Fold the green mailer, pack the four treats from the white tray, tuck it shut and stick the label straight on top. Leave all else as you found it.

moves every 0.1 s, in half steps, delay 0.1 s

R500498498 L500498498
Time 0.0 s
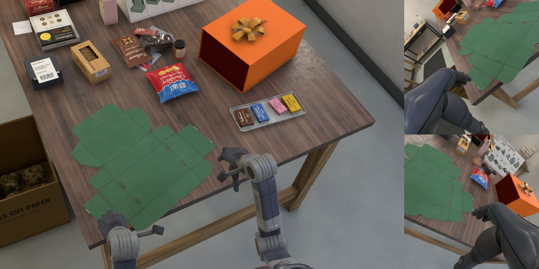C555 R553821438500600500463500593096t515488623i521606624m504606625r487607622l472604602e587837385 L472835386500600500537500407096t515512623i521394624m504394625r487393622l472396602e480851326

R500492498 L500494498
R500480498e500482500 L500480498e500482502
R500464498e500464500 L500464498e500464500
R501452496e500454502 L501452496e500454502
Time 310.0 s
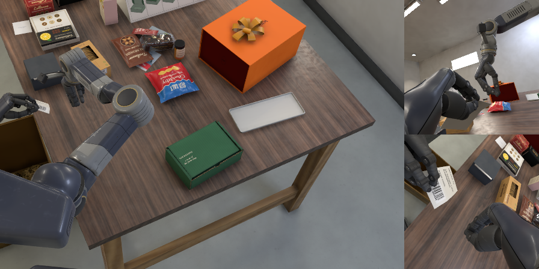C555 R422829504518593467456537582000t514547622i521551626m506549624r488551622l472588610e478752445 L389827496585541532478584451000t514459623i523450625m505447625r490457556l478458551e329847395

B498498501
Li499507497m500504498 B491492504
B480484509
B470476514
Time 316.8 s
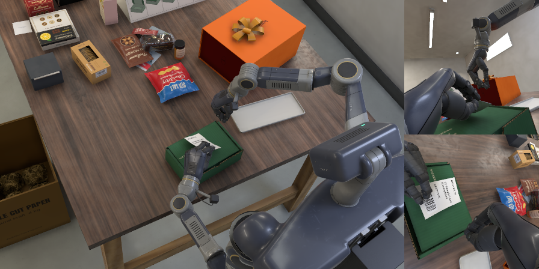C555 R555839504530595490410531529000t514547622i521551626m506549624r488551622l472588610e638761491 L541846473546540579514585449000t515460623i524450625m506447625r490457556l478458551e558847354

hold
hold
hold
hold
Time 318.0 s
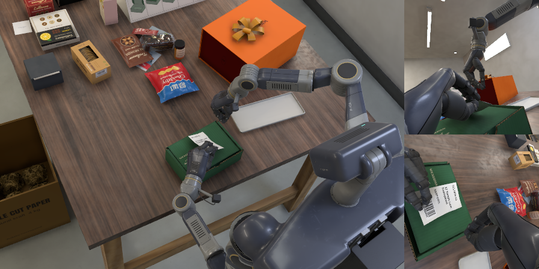C555 R555839504529595490410531530000t514547622i521551626m506549624r488551622l472588610e638761491 L544846475548541578513585448000t515460623i524450625m506447625r490457556l478458551e556847355

hold
hold
R475508482502498502500e474502498 L506516491
R451516466501494504500e458506495 L510532485
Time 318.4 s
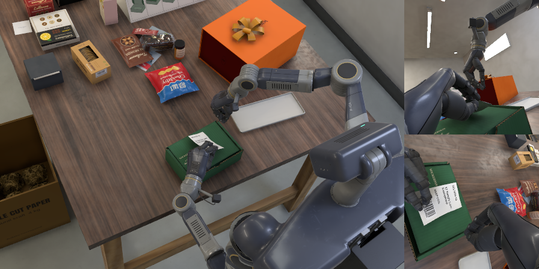C555 R553840503529595491409530529000t514547622i521551626m506549624r488551622l472588610e636761491 L545847474548541578513585448000t515460623i524450625m506447625r490457556l478458551e557847354

R440520456501492506500e450512494 L508534485
R440518458503494507500 L506526487
R440518458503494507500 L503514492
R445518461501494506500
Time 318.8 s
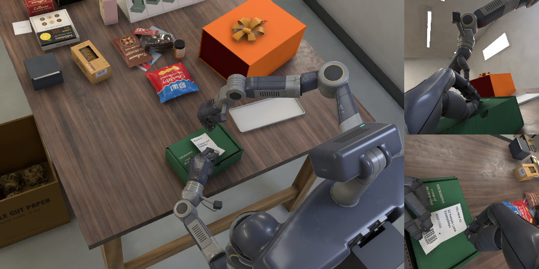C555 R539844494525597493407526525000t514547622i521551626m506549624r488551622l472588610e626764490 L546853472548540578513585448000t515460623i524450625m506447625r490457556l478458551e559847353

R467510477
Lt502489496i497507497m500505497
R500498498 Lt502487496i497508497m499506497
Lt503485495i497509496m499507496
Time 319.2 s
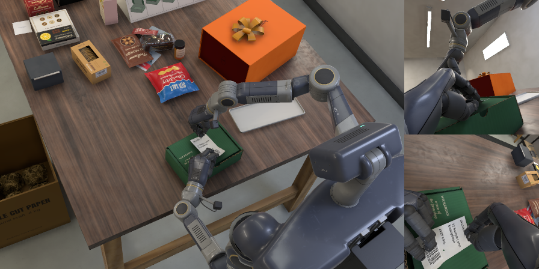C555 R535846491524597494406525523000t514547622i521551626m506549624r488551622l472588610e622766489 L546853472548541578513585448000t515460623i523450625m506447625r490457556l478458551e559847353

L500500498500502500500t503488496i498507497m499506497
L496498497500506500500t503491497i499506497m500504498
L492498497500508500500
L490498496500508500500
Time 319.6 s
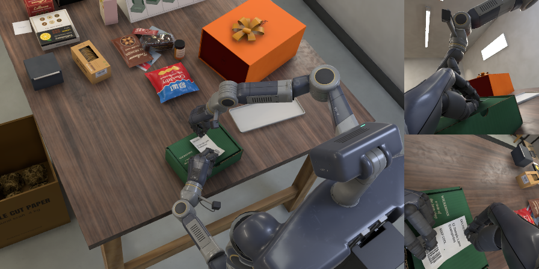C555 R535846491524597494406524523000t514547622i521551626m506549624r488551622l472588610e622766489 L545853472550541576511584448000t515460623i523450625m506447625r490457556l478458551e557847354

L492500497500508500500
L494498497500506500500t502491497
R502500498 Lt502490496m500505497
Lt502491497i498506498
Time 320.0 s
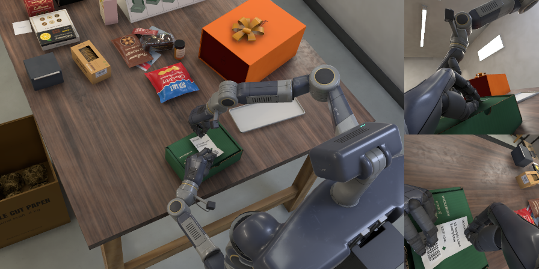C555 R535846491524597494406524523000t514547622i521551626m506549624r488551622l472588610e622766489 L544853471553541574509584447000t515460623i524450625m506447625r490457556l478458551e555847356

Lm499505498
hold
hold
R497522493
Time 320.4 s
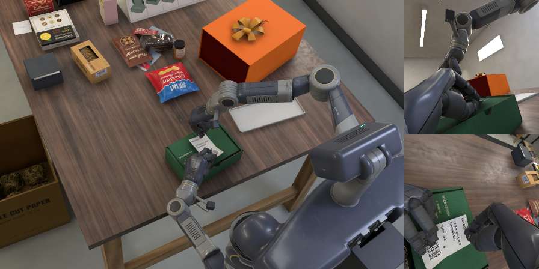C555 R535846491524597494406524523000t514547622i521551626m506549624r488551622l472588610e622766489 L544853471553541574509584447000t515460624i523451625m506447625r490457556l478458551e555847356

R492544489e481522495 L502500500
R492544489
R495530493502500500500
R499518496 Lt503487496i498507497
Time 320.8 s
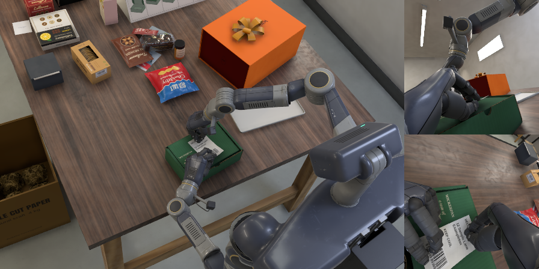C555 R533853490523597494406524524000t514547622i521549625m506549624r488551622l472588610e619770488 L544853472553541574509584447000t514461624i523450625m506448624r490457556l478458551e555847356

Lt503489496i499506497m500503498
Lt503487495
Lt503488496
hold
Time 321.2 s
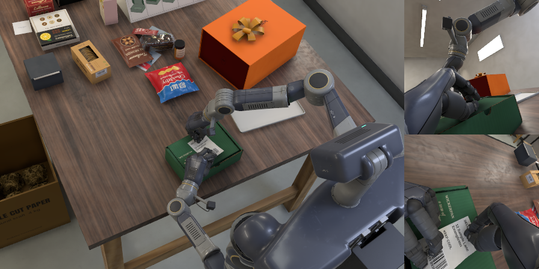C555 R532853490523597494406524524000t513547622i521548625m505549625r488551622l472588610e619770488 L544853472553541574509584447000t515461624i524450625m506447624r490457556l478458551e555847356

Lt502489496
Lt502492497i498505498m500502499
L500496500t501497499i499501499m500501499
L500492502t500501500i500499500m500499500
